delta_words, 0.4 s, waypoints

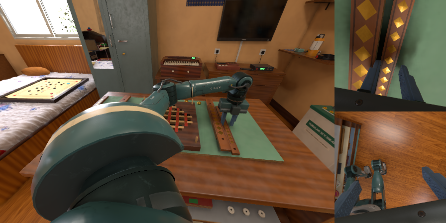R 427 89 -257, 0 100 0, 41 0 -91, 110. L 289 393 472, 0 100 -1, 99 -1 -12, 33. Base. Head 66 35. Camera 1230, 0 57 82, 100 0 0

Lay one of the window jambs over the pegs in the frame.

R right 0 L left 5 down 4 away 1 open 1 B500500500
